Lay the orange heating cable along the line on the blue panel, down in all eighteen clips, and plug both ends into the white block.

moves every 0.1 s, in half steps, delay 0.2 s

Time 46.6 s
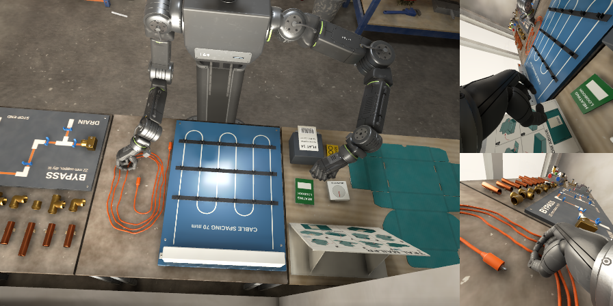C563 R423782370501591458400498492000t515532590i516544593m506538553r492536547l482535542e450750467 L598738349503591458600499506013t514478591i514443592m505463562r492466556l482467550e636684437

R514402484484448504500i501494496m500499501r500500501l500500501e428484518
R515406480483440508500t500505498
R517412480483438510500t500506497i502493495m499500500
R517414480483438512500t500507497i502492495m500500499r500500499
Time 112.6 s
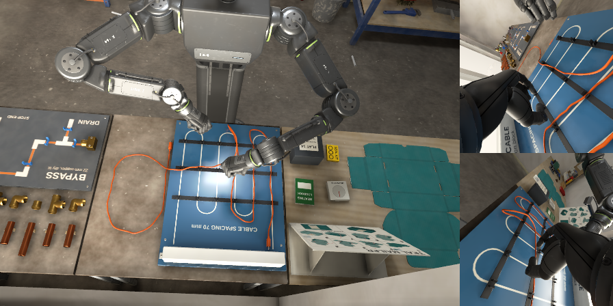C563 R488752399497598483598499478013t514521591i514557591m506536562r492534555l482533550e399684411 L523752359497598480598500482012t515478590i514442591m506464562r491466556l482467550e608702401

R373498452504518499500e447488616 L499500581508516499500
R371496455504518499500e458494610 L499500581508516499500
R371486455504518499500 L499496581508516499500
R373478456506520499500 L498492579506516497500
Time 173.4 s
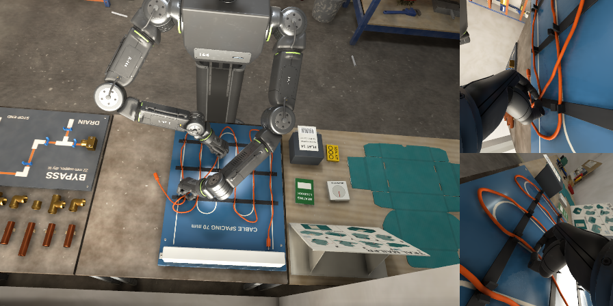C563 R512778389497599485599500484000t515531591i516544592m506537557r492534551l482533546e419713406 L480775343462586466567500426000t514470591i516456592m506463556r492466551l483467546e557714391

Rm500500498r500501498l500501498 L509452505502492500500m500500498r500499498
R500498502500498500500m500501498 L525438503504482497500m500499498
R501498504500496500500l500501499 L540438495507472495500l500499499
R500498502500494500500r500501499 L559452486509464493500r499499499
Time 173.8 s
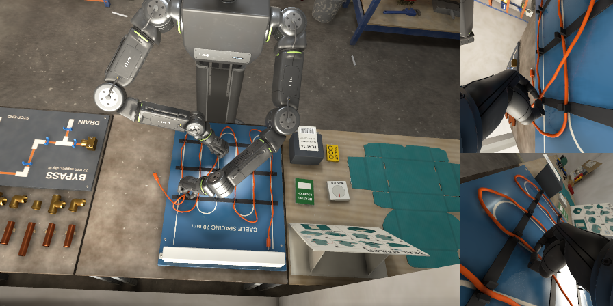C563 R511778389497599485599500484000t515531591i516544592m506537554r492534548l482534544e419713406 L481771343464587465569500428000t514470591i516456592m506463554r492466548l482466544e561712390

R502498502498492500500 L570468479511462492500
R502498502498490500500 L577486476509466495500
R502498502500488500500r499501499 L581496475507470495500r500499499e557486506
R500498502500488500500 L584506479506474497500e556490509
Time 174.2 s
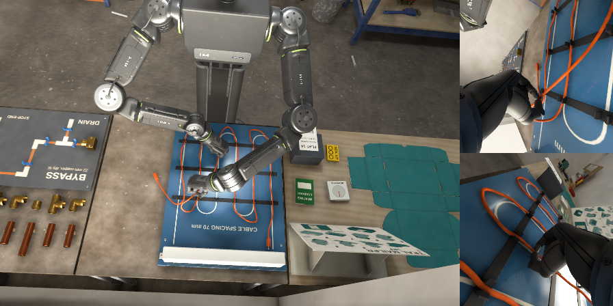C563 R512778389498599484599500488000t515531591i516544592m506538553r492535547l482535543e419712406 L492763340475590463583500444000t514470591i516456592m506462552r491465547l482465543e574708388

R500500502500488500500 L587510484506478497500
R500500502500490500500 L586514491506480497500r500499500
R500498502500490500500 L584514495506482497500
R500498502500492500500 L572514498504486497500
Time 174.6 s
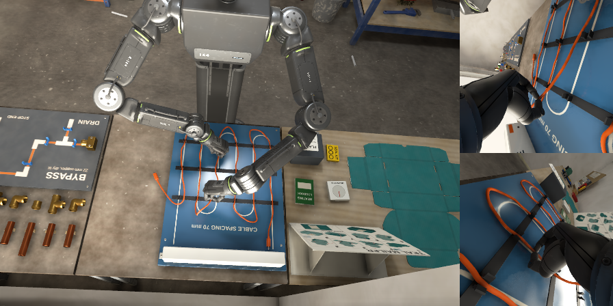C563 R512778389499599484600500495000t515531591i516544592m506538553r491536547l482535543e419710404 L507764336483591464591500458000t514470591i516456592m506462552r492464547l482465543e584706390

R500498502 L557512501504490497500
L533508502
hold
hold
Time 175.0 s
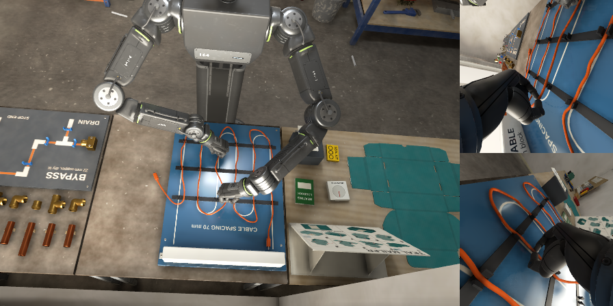C563 R512778389500599484600500500000t515531591i516544592m506538553r491536547l482535543e420708403 L519767336487593465594500465000t514470591i516456592m506462552r492464547l482465543e593706394

L500498502
hold
L498498500500498500500
R500498502500502500500 L483500496500490500500
R500498502500504500500 L468504490498482500500
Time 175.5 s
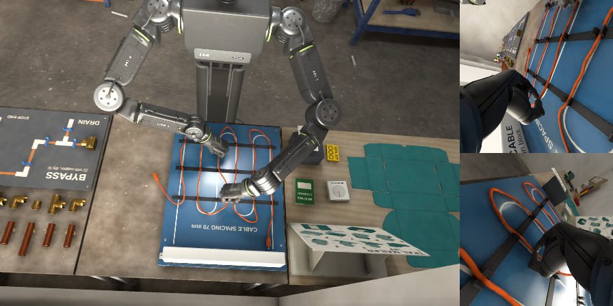C563 R512778389500599484600500500000t515531591i516544592m506538553r491536547l482535543e420708403 L520767336487593465594500466000t514470591i516456592m506462552r492464547l482465543e594706394

R500498502500504500500 L458508489498474500500
R500498502500504500500 L460510487500472500500e472496488
L462512491500470500500e474494487
L471512492500472500500e476496489
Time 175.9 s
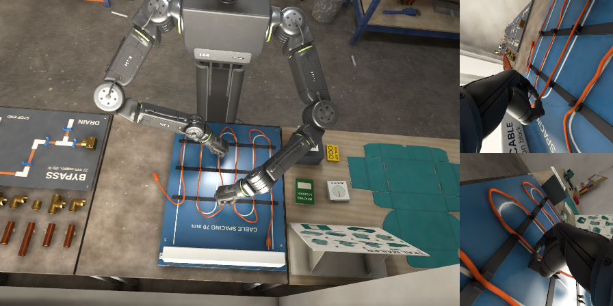C563 R512778389500599484600500498000t515531591i516544592m506538553r491536547l482535543e420709403 L515768334491593463597500477000t514470591i516456592m506462552r492464547l482465543e591706393

L477516493498474500500e477502491
R501500504 L483522492498480500500
R501504504 L491528493498488500500
R501506506 L496528497
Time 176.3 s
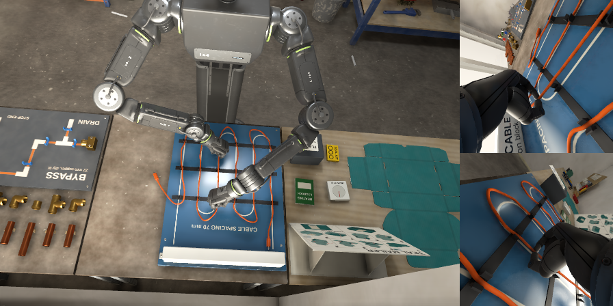C563 R512778389499599484600500497000t515531591i516544592m506538553r491536547l482535543e420709403 L510771332498593463600500493000t514470591i516456592m506462552r492464547l482465543e587706391

R501506506 L502526498
R501506508 L502524498
R499504508 L504520499
R497504506 L506514499
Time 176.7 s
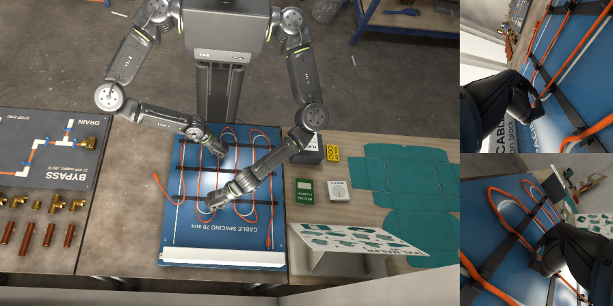C563 R512779388499599484600500497000t515531591i516544592m506538553r491536547l482535543e420709403 L509776332499593462600500497000t515470591i516456592m506462552r492464547l482465543e584708391

R493504507 L512508498
R491504507 L516506500
R491504507 L516504500
hold
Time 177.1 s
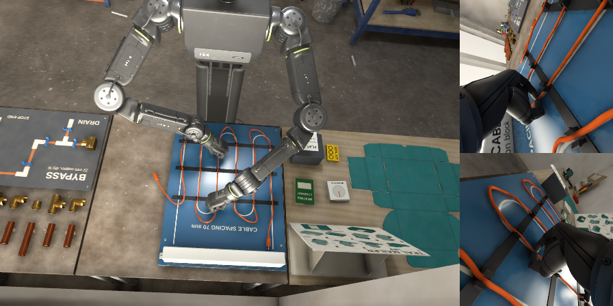C563 R511779389500599484600500497000t515531591i516544592m506538553r491536547l482535543e420709403 L510778332499593462600500497000t515469591i516456592m506462552r492464547l482465543e583710392

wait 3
Lt501494497i501505497m500500502r500500501l500500501
Lt500503499i499495499m500500505r500501502l500501502
Lt500509501i499488500m500501509r500502507l501502506
Lt499510502i498487501r500501504l500501504
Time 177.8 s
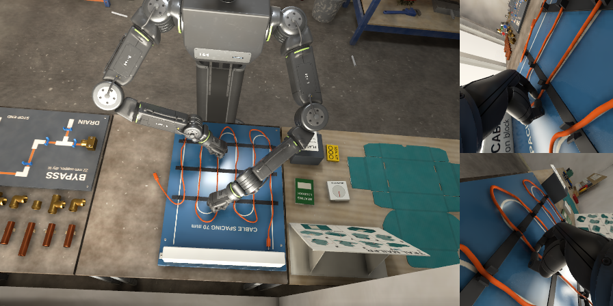C563 R510779389500599484600500497000t515531591i516544592m506538553r491536547l482535543e419709404 L511778332499593462600500497000t515469590i516456592m506462553r492464547l482465543e585710392

R499504504 Lt499510502i498487501r500501503
Lt500508501i499491501m499500502r500500502l500500501
Lt500506500i499494500l500500501
Lt501502500i500498500r500501503l501500502
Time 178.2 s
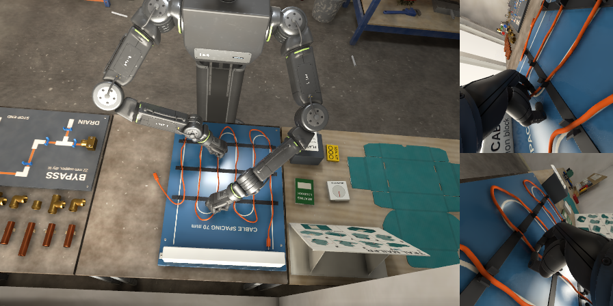C563 R511779389500599484600500497000t515531590i516544592m506538553r491536547l482535543e419709404 L511779331499593462600500497010t514476590i514444591m506463561r492465552l482467548e585710392

L502498502t501495499i501504499m500500499r500500501l501500501
L503492504t501491498i501509498m501500497r500500498l501500498
L503480506500500500500t501490498i501510498
L503466510t500494499i500506499m500500497
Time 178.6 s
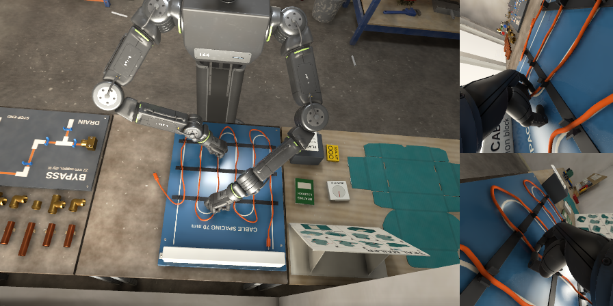C563 R511779389500599484600500497000t515531590i516544592m506538553r491536547l482535543e419709404 L511779331499593462600500497015t514480590i514440591m505463562r492466555l482467549e585710393

L504454516t499505502i499496502m500500503r500500502l500500501
L505446522m500501503r500500502
L508436533504502499500e538462497
L511430541506504499500m500500501r500500501l500500502e542458500
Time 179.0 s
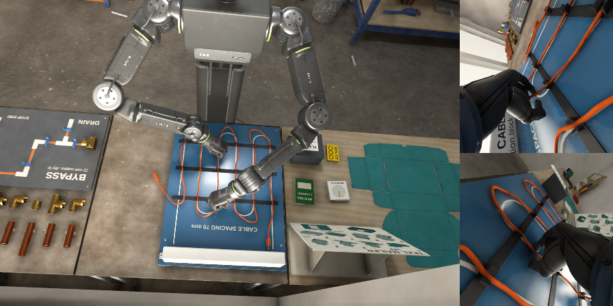C563 R511779389500599484600500497000t515531590i516544592m506538553r491536547l482535543e419709404 L512774332499593462600500497003t515472589i515448590m505463559r492466553l482467547e588707392

L513436541506506499500r500500501e539466503
L513450537506506499500e531474504
L507470523
hold
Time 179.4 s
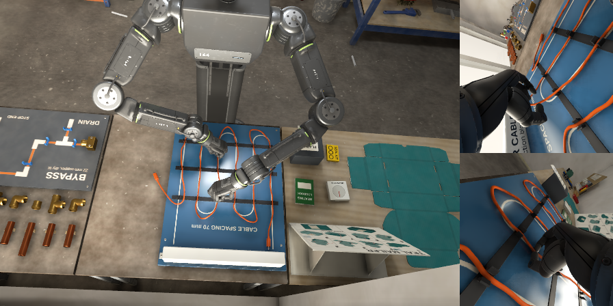C563 R511779389500599484600500497000t515531590i516544592m506538553r491536547l482535543e419709404 L514763338499593464600500495012t514478591i514443591m506464562r492466555l482467550e595701393

hold
L500498502
hold
L500500500500502500500
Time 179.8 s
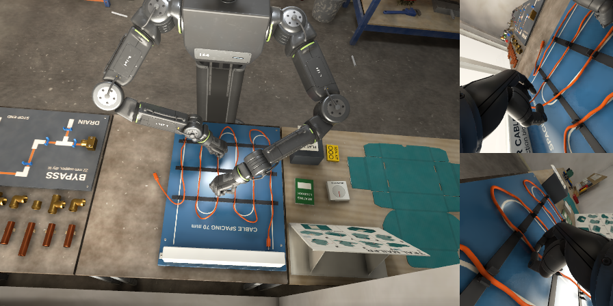C563 R511779389500599484600500497000t515531590i516544592m506538553r491536547l482535543e419709404 L515759341498594466600500494012t514478591i514443591m506464562r492466555l482467550e598699393

L495502493496512503500
L488508485492522503500
L482518474488530504500
L478530469488532502500
L478538469492522501500
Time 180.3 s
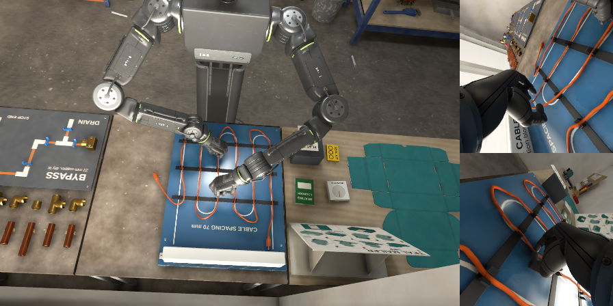C563 R511779389500599484600500497000t515531590i516544592m506538553r491536547l482535543e419709404 L514760340495593464599500488012t514478591i514443591m506464562r492466555l482467550e596700393

L480542472496512501500
L488542483
L493536493
L498530498
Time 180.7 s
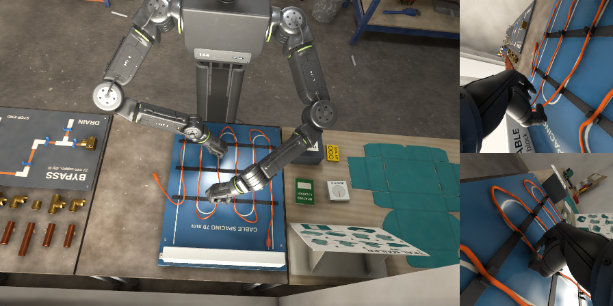C563 R510779389500599484600500497000t515531590i516544592m506538553r491536547l482535543e419709404 L510766334489592461596500473012t514478591i514443591m506464562r492466555l482467550e588705391

L500526500
L500518502
hold
hold
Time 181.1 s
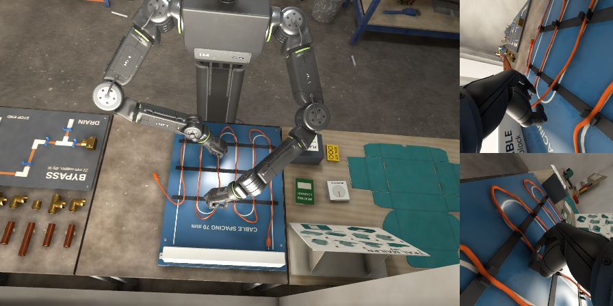C563 R511779389500599484600500497000t515531590i516544592m506538553r491536547l482535543e419709404 L509772333489591461596500473012t514478591i514443591m506464562r492466555l482467550e585709392

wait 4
L500498500
hold
hold
hold
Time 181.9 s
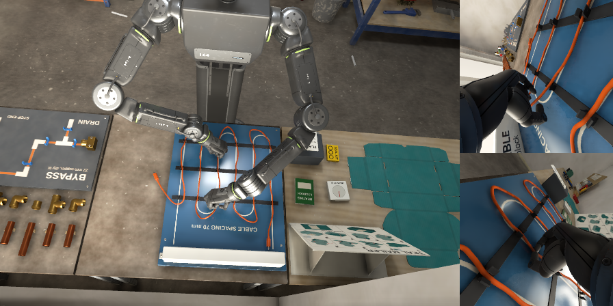C563 R511779389500599484600500497000t515531590i516544592m506538553r491536547l482535543e419709404 L509773333489591461596500473012t514478591i514443591m506464562r492466555l482467550e584709392

Lt501497500i500502501
Lt501495500i501505501
Li501505500
Li500506500
Li500506500
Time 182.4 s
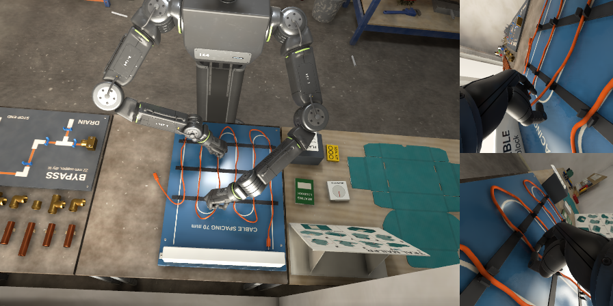C563 R511779389500599484600500497000t515531590i516544592m506538553r491536547l482535543e419709404 L509773332489591461596500473008t514475591i515446592m506464562r492466555l482467550e584709392

Lt500499500
Lt500498500i501506500
Lt500497500i501506499
Lt500496500
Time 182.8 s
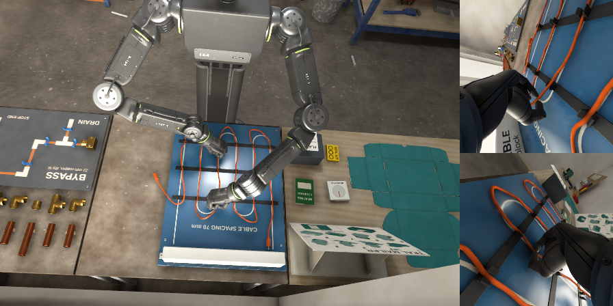C563 R511779389500599484600500497000t515531590i516544592m506538553r491536547l482535543e419709404 L509773332489591461596500473002t515473591i515452592m506464562r492466555l482467550e584709392

Lt500496500i501505499
Lt500496500i501505499
Lt500495499i501505498
Lt500497498i500503498
Lt501493496i501507495m500500498r500500499l500500499
Lt501490494i502510493m500500497r500500497l500500498
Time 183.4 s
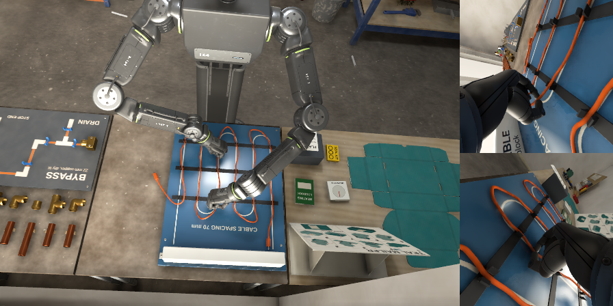C563 R511779389500599484600500497000t515531590i516544592m506538553r491536547l482535543e419709404 L509773332489591461596500473000t515470592i516456593m506464562r492466555l482467550e584709392

Lt501489494l501500498
Lm500500497l501500498
Lm500500497r500500498l501500498
Lr500500498
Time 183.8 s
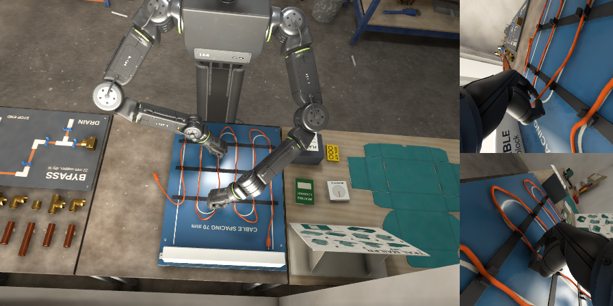C563 R511779389500599484600500497000t515531590i516544592m506538553r491536547l482535543e419709404 L509773332489591461596500473000t515470591i516456592m506464559r492466553l483467548e584709392

Lm500500497r500500498l500500498
Lr500500498l500500498
Lm500500497r500500498
L498498502500498500500r500500498l500500498
L498500502500490500500m500499498r500499498l500499498
L498502500500480500500e501490496
L498508500502474500500
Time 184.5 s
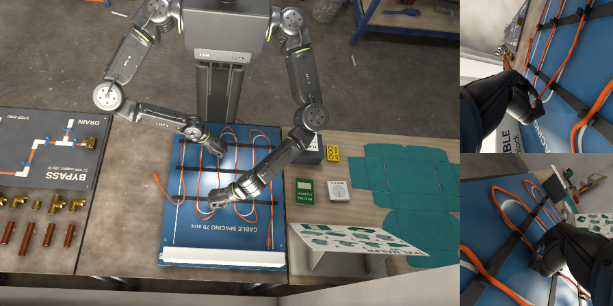C563 R511779389500599484600500497000t515531590i516544592m506538553r491536547l482535543e419709404 L509773332489591461596500473000t515470591i516456592m506464554r492466549l482467544e584709392

L498510498504474499500m500499499r499499499l500499499
L498516498504480499500
L498518500504486499500
L498518500r500499499
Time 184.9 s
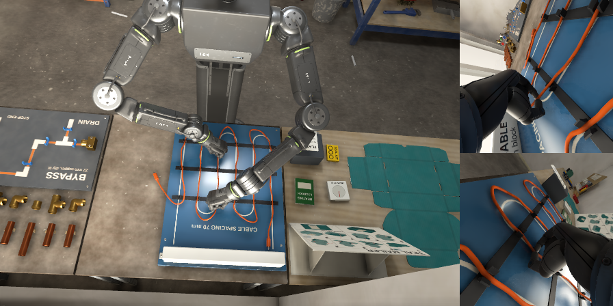C563 R510779389500599484600500497000t515531590i516544592m506538553r491536547l482535543e419709404 L509775332495592461599500488000t515470591i516456592m506462553r492465548l482465543e584708391

L498516502502498500500
L496510503500508500500
L494504503500520500500
L492500503500528500500t501491496i502509495
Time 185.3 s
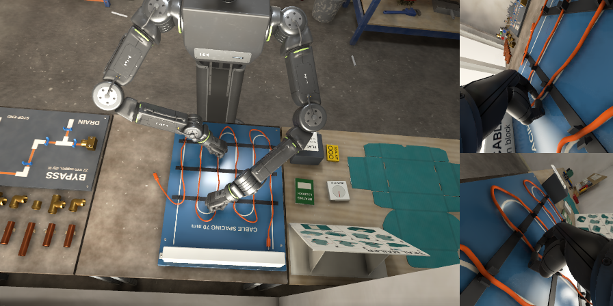C563 R511779389500599484600500497000t515531590i516544592m506538553r491536547l482535543e419709404 L509778332497593463600500492000t515470591i516456592m506462552r492464547l482465542e583709391

L491500505500530500500t501492496i502508495
L491500505500532500500t501491496
L491500505500532500500t501490495i502509494
L491500505500532500500i502510494
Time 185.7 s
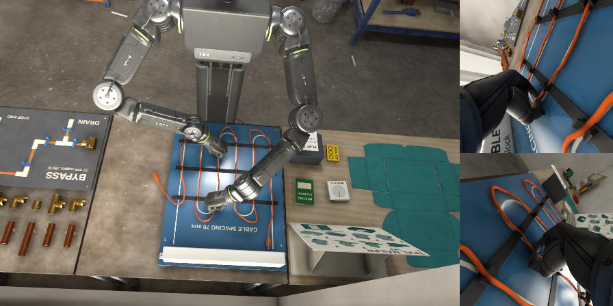C563 R511779389500599484600500497000t515531590i516544592m506538553r491536547l482535543e419709404 L507778332491593464597500476000t515470591i516457592m506462552r492464547l482465542e580711392

L491500505498532500500
L493498505498530500500
L493496505498530502500
L493492507496532503500
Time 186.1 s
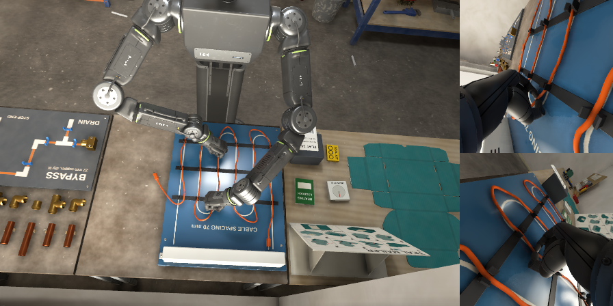C563 R511779389500599484600500497000t515531590i516544592m506538553r491536547l482535543e419709404 L505778333483593466590500457000t515470590i516457592m506462552r492464547l482465542e574712391

L493490507496532503500t500491496i501508495
L495490507496530503500t501490495i502509494
L495490507496526501500i501510494
L497492504498516500500
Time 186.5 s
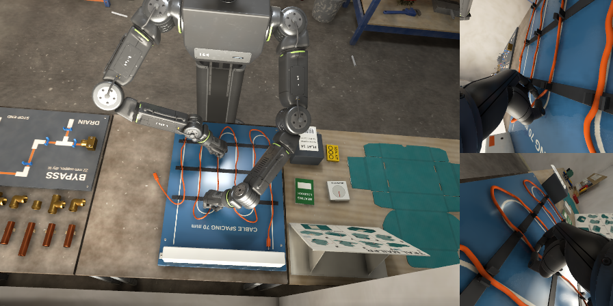C563 R511779389500599484600500497000t515531590i516544592m506538553r491536547l482535543e419709404 L504777334476592468581501441000t515470591i517457592m506462552r492464547l482465542e570712390

hold
hold
hold
L502500500500490498500
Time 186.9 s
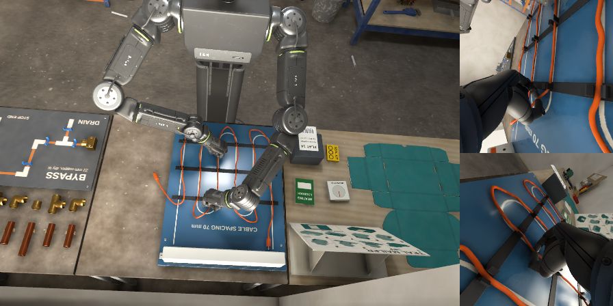C563 R511779389500599484600500497000t515531590i516544592m506538553r491536547l482535543e419709404 L504777334472591470574501433000t515470591i517457592m506462552r492464547l482465542e566711390

L506504497502480498500
L507506495502472498500e527502503
L507506495502470498500t500492497i500507496e527500503
L508504497502470500500t500495498i500505497
L508502499502470500500m500501501r500500501l500500501
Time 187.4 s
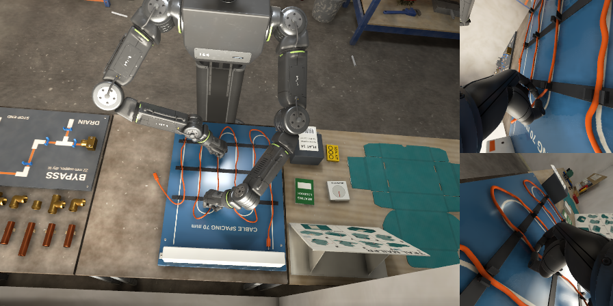C563 R510779389500599484600500497000t515531590i516544592m506538553r491536547l482535543e419709404 L504777333476592468580500440000t515470591i517457592m506462552r492464547l482465542e569712390

L508502499504470499500m500501502
L506500499504474499500r500500502
L506500501502484500500
L502500502500492500500l501500501
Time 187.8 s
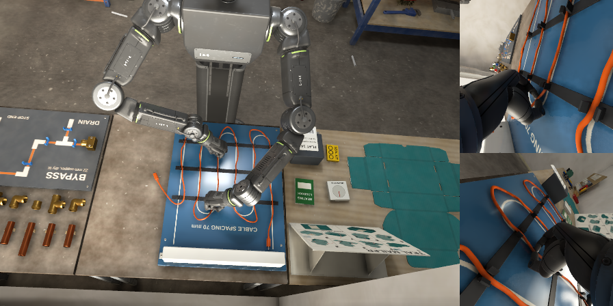C563 R510779389500599484600500497000t515531590i516544592m506538553r491536547l482535543e419709404 L506778333483592466590501456000t515470591i516456592m506463553r492464547l482465543e574712391

Li501506497
Lt500494497
Lt500493497i501507496r500500499
Lm500499499l500500499
